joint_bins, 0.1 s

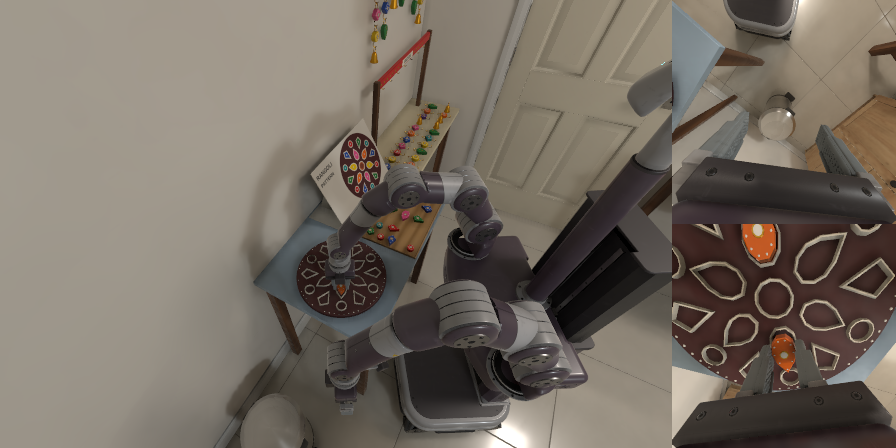R joints -5 30 36 83 0 31 -83, 470 -153 53, 0 0 -100, -100 3 0, 32. L joints 1 30 12 100 0 38 -1, 466 195 134, 0 0 -100, 0 100 0, 94. Torso joints 655. Base. Camera 455 405 1030, 2 -65 -76, -100 2 -5

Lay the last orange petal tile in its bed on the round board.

128 130 129 127 128 126 128 1 128 128 128 128 128 128 128 255 128 128 128 128
